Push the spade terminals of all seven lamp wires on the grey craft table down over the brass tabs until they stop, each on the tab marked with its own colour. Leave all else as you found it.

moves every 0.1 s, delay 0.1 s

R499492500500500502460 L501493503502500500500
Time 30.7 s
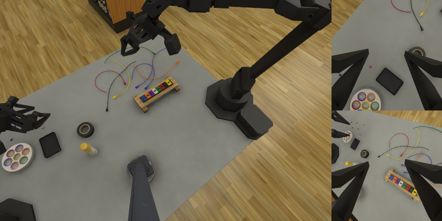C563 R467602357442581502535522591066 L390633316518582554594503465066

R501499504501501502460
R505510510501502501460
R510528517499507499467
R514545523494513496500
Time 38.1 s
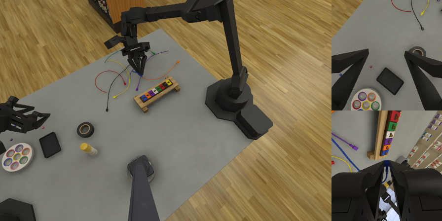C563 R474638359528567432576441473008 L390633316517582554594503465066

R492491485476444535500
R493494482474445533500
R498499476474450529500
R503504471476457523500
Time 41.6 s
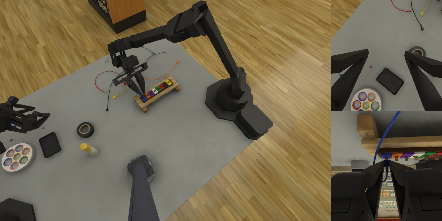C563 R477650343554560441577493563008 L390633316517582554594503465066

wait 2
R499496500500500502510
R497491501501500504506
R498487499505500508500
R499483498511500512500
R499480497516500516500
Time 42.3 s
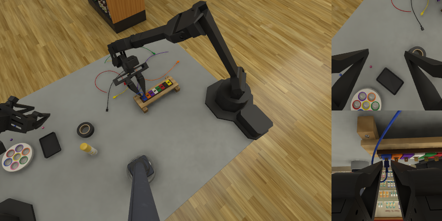C563 R477651344553562442577493563014 L390633316517582554594503465066

R499481495518500517500
R499484494518499517500
R499485496517500516500
R499486497513500513500
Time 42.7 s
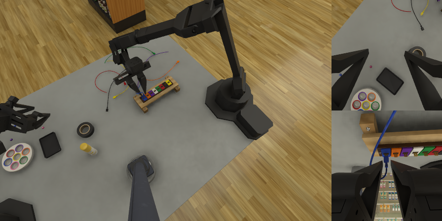C563 R478648343543578455578493562014 L390633316517582554594503465066

R499486497
hold
hold
hold
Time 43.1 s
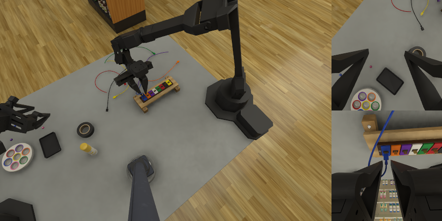C563 R478647343537585462579493561014 L390633316517582554594503465066

R498489497501500503493
R497490497
R498494497500499502500
R499497497500499501500
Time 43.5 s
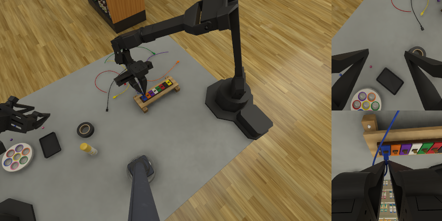C563 R478647343537585462579493561005 L390633316517582554594503465066

R499498497
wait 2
R504510500502499498500
R509522502503498495500
R514529497504496492500
R518535493504494490500
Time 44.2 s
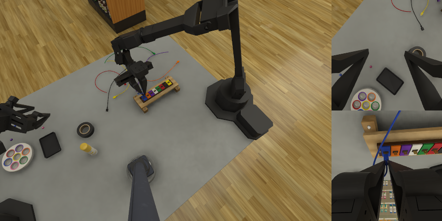C563 R478648343537585462579493561005 L390633316517582554594503465066

R517535499504495491500
R515535507505497491500
R497493500500500502500 L501493503
hold
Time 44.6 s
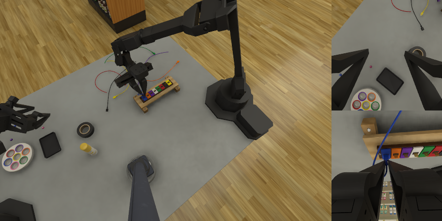C563 R478649343537585463579492561005 L390633316517582554594503465066

hold
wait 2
R497493500500500502495
R497494500
R497494501
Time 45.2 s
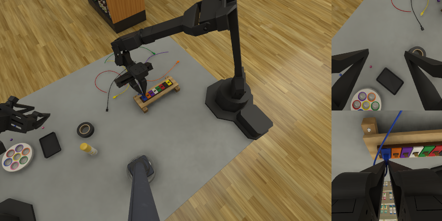C563 R478649343537585463579492561004 L390633316517582554594503465066

hold
R496492501500500503500
R495489500
R494486499499501504500
R494485498
hold
hold
R494485498499501505520
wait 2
R495486500500500504500
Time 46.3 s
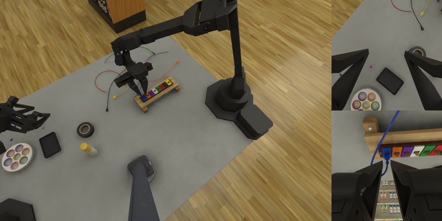C563 R477649342537585463579493561019 L390633316517582554594503465066

hold
hold
R492482504501500505500
R488473512502501505500
R487466517504512503500
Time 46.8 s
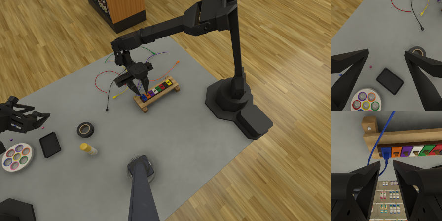C563 R477648343537585463579492561023 L390633316517582554594503465066

R489463520508531498500
R492466520512549492500
R494470517513562488500
R496475513513567486500
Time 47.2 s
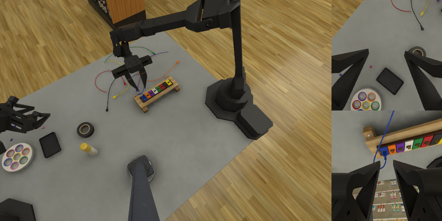C563 R475642347532586461591483539023 L390633316517582554594503465066

R499481509511569484500
R500485508509570482500
R500487507507570481500
R499488507504570481500
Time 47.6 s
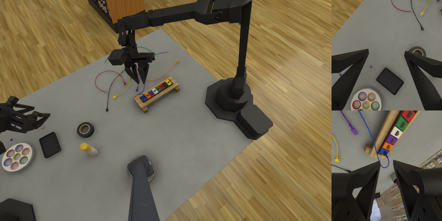C563 R475639351517587454580461455023 L390633316517582554594503465066

R499489507503571480500
R498490507500570480500
R498492508499570479500
R497493508496570479500
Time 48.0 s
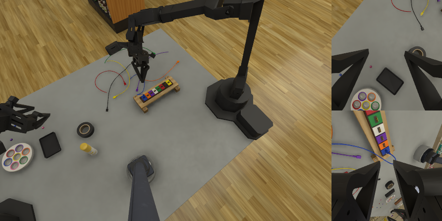C563 R475638352503587450523451416023 L390633316517582554594503465066

R496494509495570479500
R494495510492570479500
R493496511491569479500
R493498512488569479500
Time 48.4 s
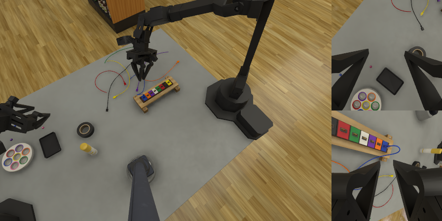C563 R475640355486586450437453438023 L390633316517582554594503465066

R493499513487569480500
R492503515485569480500
R492509516484569480500
R491517518483566480500
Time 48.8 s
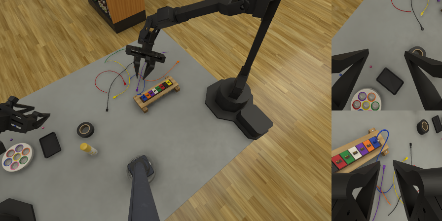C563 R473642357473584453405469498023 L390633316517582554594503465066

R491525519484561482500
R490532516487548485500
R491536510493529490500
R492529503
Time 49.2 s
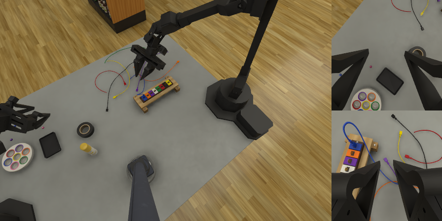C563 R470651363462584461426497567023 L390633316517582554594503465066

R494518500500504498500
R496507497
hold
hold
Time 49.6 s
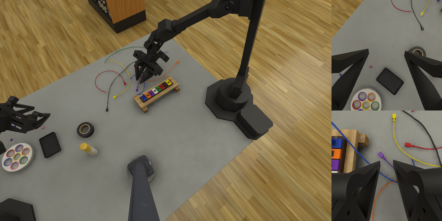C563 R469658364463585463430501571023 L390633316517582554594503465066

R494495498501492502500
R491494497501484502500
R489493497502472502500
R490493498501464501500
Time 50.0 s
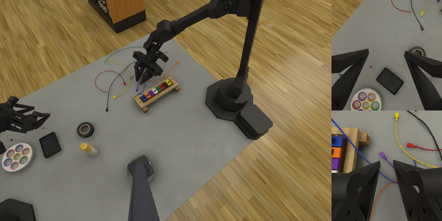C563 R469659363465585461426501567023 L390633316517582554594503465066

R492494498501459499500
R493494498501459498500
R492495497501464498500
R492495496500471499500
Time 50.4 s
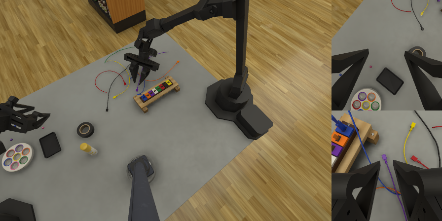C563 R468658363484586451406502533023 L390633316517582554594503465066

R492495497500481500500
R493495498
hold
hold
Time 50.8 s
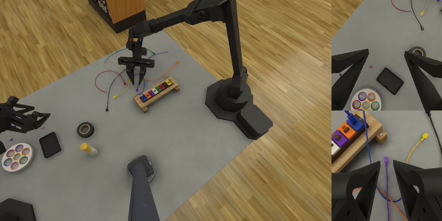C563 R467659362500586448401505509023 L390633316517582554594503465066

R497500494500498502500
R499505490500498501500
R499510487
R500511487499499500500
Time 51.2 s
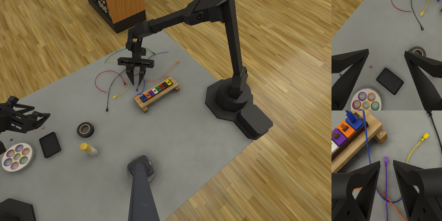C563 R467660361500586449400505508023 L390633316517582554594503465066

R500510490
R500508493
R499505496
R498501497500499501500
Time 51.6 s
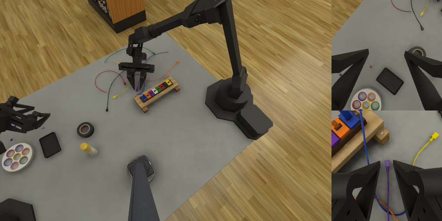C563 R468664359501585448400506508023 L390633316517582554594503465066

R499501497
hold
R499501497500499501477
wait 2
R499501497
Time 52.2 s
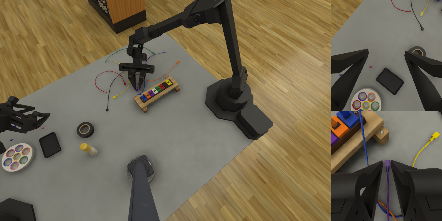C563 R468664358500585448400505508009 L390633316517582554594503465066

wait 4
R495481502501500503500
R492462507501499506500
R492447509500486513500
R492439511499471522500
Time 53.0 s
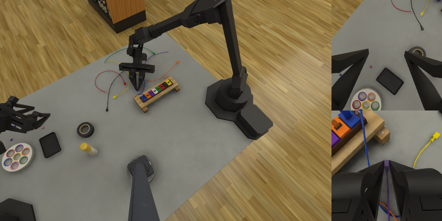C563 R468662358501585447400505507009 L390633316517582554594503465066

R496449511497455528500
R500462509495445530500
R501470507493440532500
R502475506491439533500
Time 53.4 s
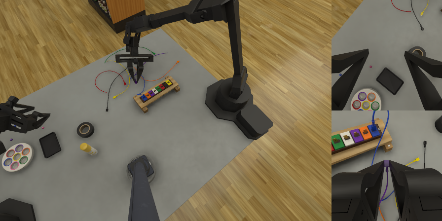C563 R468649360505583444412478459009 L390633316517582554594503465066

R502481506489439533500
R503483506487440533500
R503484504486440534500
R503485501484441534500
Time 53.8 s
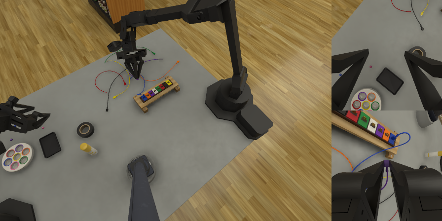C563 R470645361516579441470447421008 L390633316517582554594503465066

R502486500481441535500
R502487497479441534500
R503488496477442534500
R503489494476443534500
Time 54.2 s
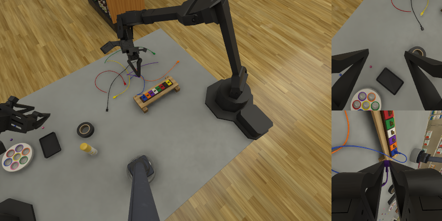C563 R472643361528574439543433439008 L390633316517582554594503465066

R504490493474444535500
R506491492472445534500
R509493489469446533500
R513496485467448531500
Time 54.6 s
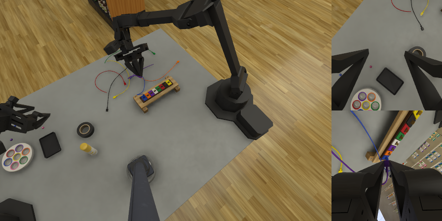C563 R474641359540568438586450501008 L390633316517582554594503465066

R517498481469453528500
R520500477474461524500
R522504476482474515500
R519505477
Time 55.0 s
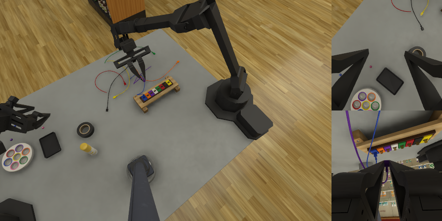C563 R480643354552560439582486556008 L390633316517582554594503465066

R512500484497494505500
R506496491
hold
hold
